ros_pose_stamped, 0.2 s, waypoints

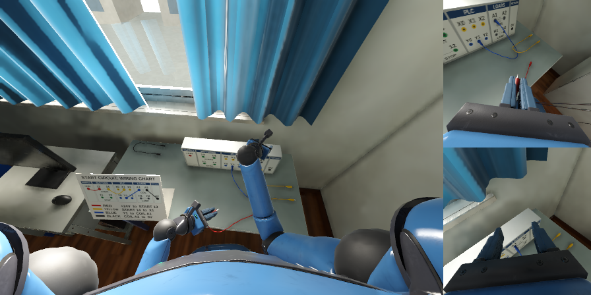R 551 -227 366, 64 -52 -57, -64 -77 -1, 60. L 293 27 228, 39 -68 -62, -86 -51 2, 11. Base. Camera 105 -3 940, 61 -3 -79, -5 -100 0
right_pose: {position: {x: 0.5513, y: -0.2275, z: 0.3661}, orientation: {x: 0.833, y: -0.302, z: 0.437, w: 0.154}}
right_gripper: {position: 0.0599}
left_pose: {position: {x: 0.2927, y: 0.0265, z: 0.2284}, orientation: {x: 0.784, y: -0.440, z: 0.376, w: 0.222}}
left_gripper: {position: 0.0109}
base: {forward: 0.0000, left: 0.0000, turn_left: 0.000}

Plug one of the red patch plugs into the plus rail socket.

right_pose: {position: {x: 0.5520, y: -0.2274, z: 0.3660}, orientation: {x: 0.836, y: -0.299, z: 0.435, w: 0.153}}
left_pose: {position: {x: 0.3073, y: 0.0639, z: 0.2509}, orientation: {x: 0.810, y: -0.381, z: 0.406, w: 0.185}}
left_gripper: {position: 0.0000}
base: {forward: 0.0002, left: -0.0003, turn_left: 0.000}
